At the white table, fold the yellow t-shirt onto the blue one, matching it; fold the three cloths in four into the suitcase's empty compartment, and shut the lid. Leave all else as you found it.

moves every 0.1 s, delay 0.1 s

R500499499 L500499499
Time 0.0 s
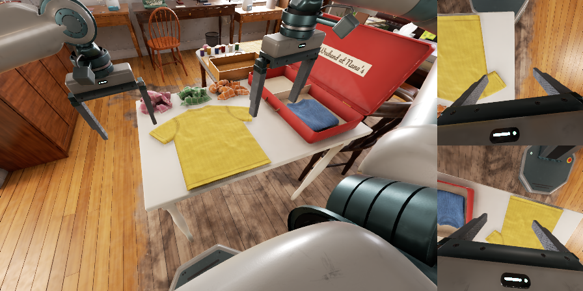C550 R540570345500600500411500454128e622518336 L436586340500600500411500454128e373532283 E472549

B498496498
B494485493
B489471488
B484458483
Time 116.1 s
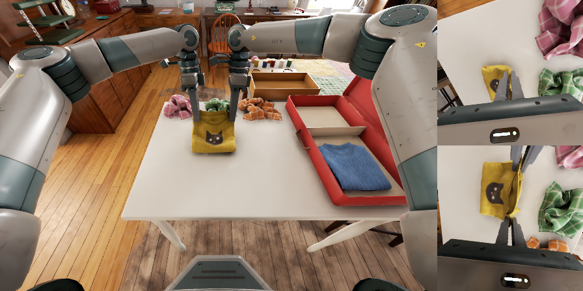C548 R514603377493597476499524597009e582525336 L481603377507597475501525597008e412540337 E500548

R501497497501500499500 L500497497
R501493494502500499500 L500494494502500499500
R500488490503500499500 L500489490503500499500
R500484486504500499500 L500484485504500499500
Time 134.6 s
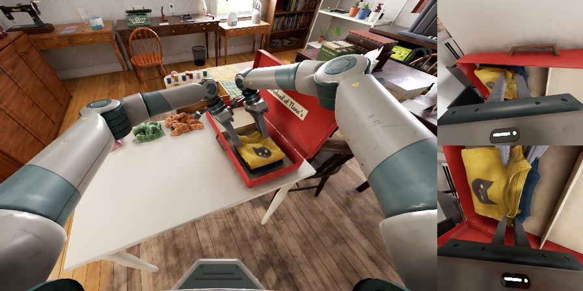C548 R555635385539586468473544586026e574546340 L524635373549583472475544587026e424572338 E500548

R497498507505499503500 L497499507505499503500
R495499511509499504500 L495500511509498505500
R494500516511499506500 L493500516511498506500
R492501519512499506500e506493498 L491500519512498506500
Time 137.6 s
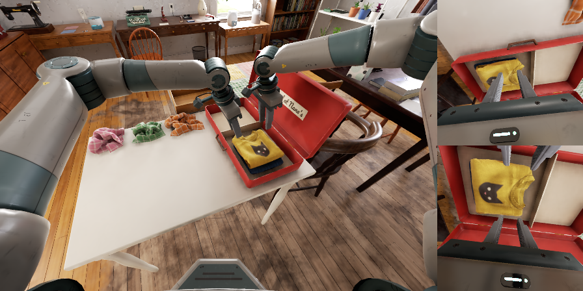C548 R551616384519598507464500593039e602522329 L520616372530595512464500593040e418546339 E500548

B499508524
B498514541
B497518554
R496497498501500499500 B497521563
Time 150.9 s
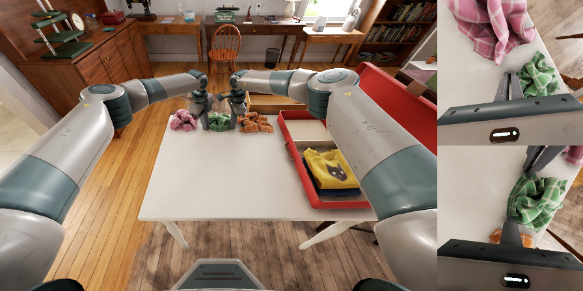C548 R519645411494600505478494597004e572553340 L485644410508600505548492587002e429562340 E500548

R500495498499492498500 L501498499498502503500
R500497499499489497508 L502498501498502503507
R499498499498488497500 L503498502498502504500
R499499499498487497507 L503499503498503504508
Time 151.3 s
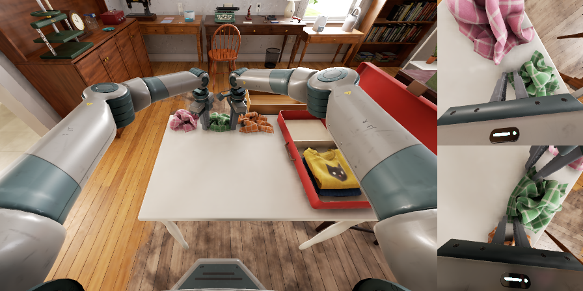C548 R519644411496600504469495595019e569553341 L486644410506600503550495587018e433562340 E500548

R499499499498487496500 L505499504498503504500
R499500499498487496500 L504499504498503504500
L504499503
L502499501
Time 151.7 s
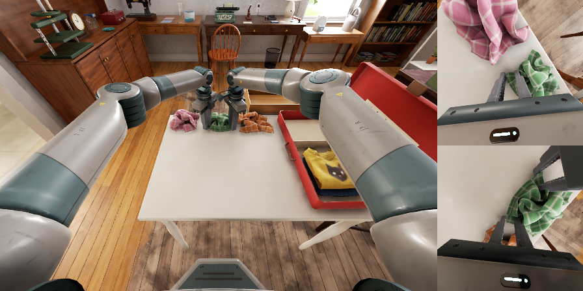C548 R519644411499600501456499590026e564555341 L487644412501600500553499585026e442562341 E500548

hold
R500498499500499500500
hold
hold
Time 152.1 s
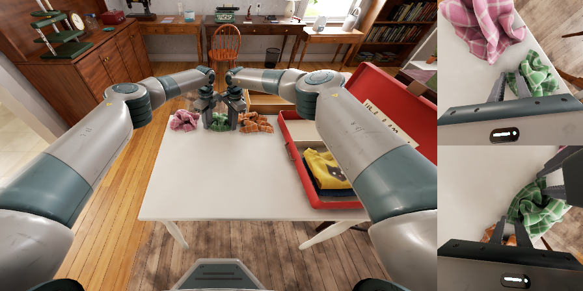C548 R519644411500600500453500588026e564555341 L487644413500600500553500585026e443562341 E500548

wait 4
L499499497
hold
hold
hold
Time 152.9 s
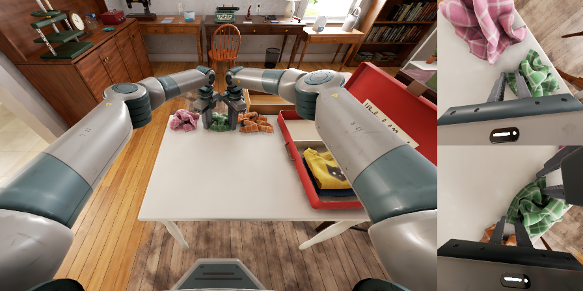C548 R519644411500600500453500588026e564555341 L487644412500600500553500585026e442562340 E500548

hold
R500501498 L500500498
R500503498 L500502498
R500504498 L500504498
R500504499 L500504498
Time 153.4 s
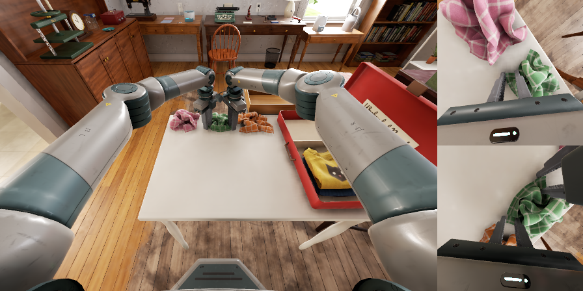C548 R519644411500600500453500588026e564555341 L487644412500600500553500585026e442562341 E500548

R500503499 L500503498
hold
hold
R501501497 L499500498500500500497
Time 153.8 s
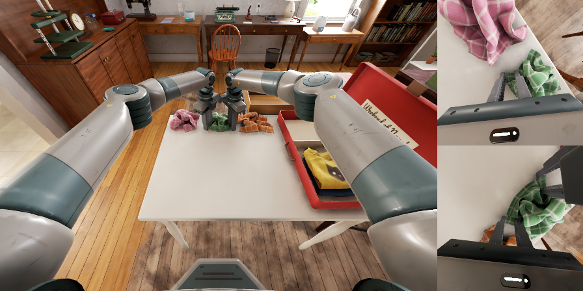C548 R519645411500600500453500588026e563556341 L487645412501600500553500585026e443563341 E500548

R501501496500500500496 L499500497500500500504
R502501495 L498500496
R502501495500500500494 L498500495500500501496
R502501495 L497500495
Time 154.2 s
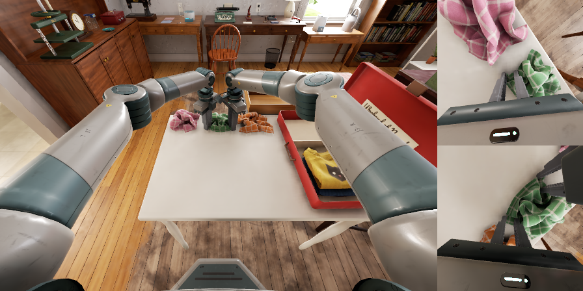C548 R519645411500600501453499588022e564556341 L487645412501600500553499585021e442563341 E500548

R503501495499500499496 L497500495500500500495
R503501495 L497500495
R503501495500500499496 L497500495500500500497
R503501495500500500500 L497500495
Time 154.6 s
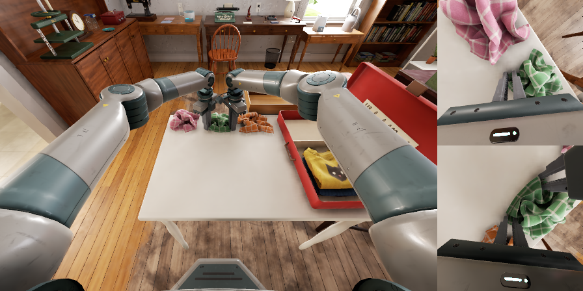C548 R519645410500600500453500588009e566555341 L487645411500600500553499585008e439563341 E500548

R503501495500500500497 L498500495500500500497
R503501495 L498500495e502499501
R503501495500500500505 L498500496500500500505
hold
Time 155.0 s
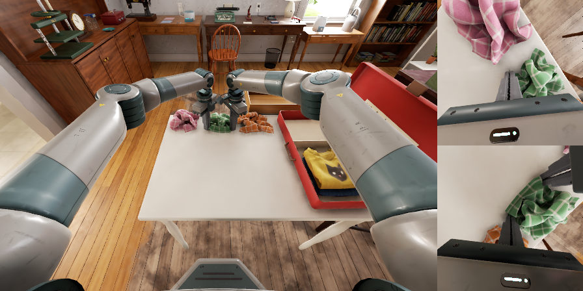C548 R520645409500600501453500588002e567555341 L486646410500600501553499585002e438563341 E500548

L499500497500500500497
L499500498
R501501498499500500495
hold
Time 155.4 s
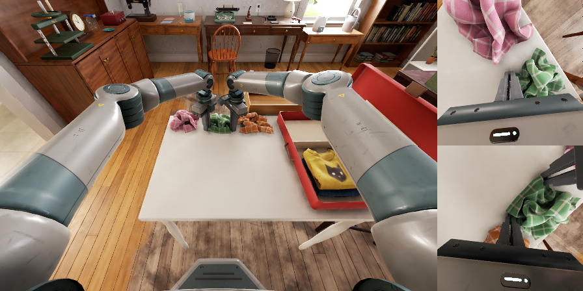C548 R520646408500600501453499588004e568555341 L486646410500600501553499585005e437563341 E500548

hold
R501501498500500499500
hold
hold
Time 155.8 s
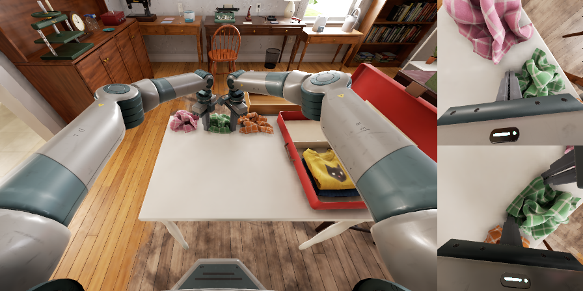C548 R520646408500600500453500588000e568555341 L486646410501600501553499585002e437563341 E500548

hold
R501497498
R501493498500501500514
R500491499500505500500
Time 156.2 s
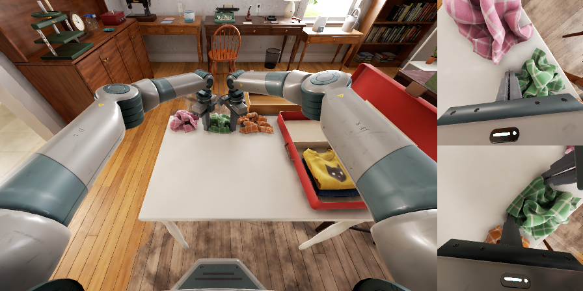C548 R520646408500600500453500588000e568555341 L486646410501600500553499585002e437563341 E500548

R499489500500510500516
R499491501500513500500
R499493502500514500500
R499495501500511500500
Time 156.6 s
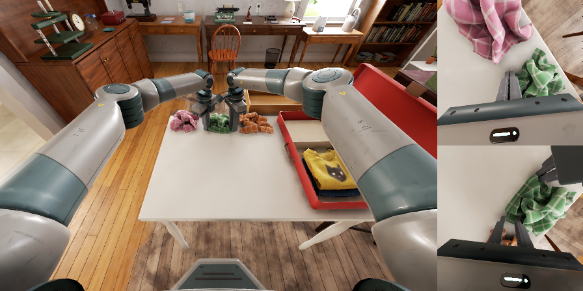C548 R520643409500600500462500593028e568553341 L486646410501600500553499585002e437562340 E500548

R499497500
hold
hold
hold
